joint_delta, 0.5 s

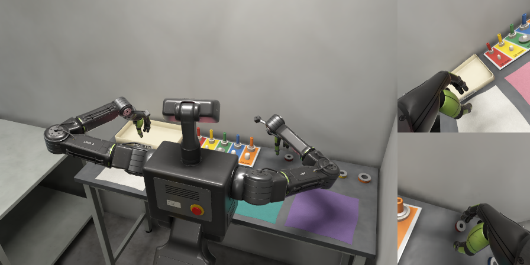R joints 69 41 -65 102 -139 92 -108, 558 -211 76, -1 1 -100, 93 -36 -1, 55, tips 15 12 124, 24 82 126, 6 82 125, -10 40 66, -21 39 60. L joints 47 104 -40 127 83 -58 33, 378 396 161, 0 0 -100, -100 1 0, 29, tips 15 -25 125, 24 -68 125, 6 -69 126, -10 -40 66, -21 -39 60. Torso joints 387. Base. Camera -885 -416 1172, 76 32 -57, 36 -93 -5

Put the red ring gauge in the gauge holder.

R486505491426480448492501t500500500i500500500m500500500r500500499l500500500 L500501500501500500500501t500500500i500500500r500500500l500500500 B500500500
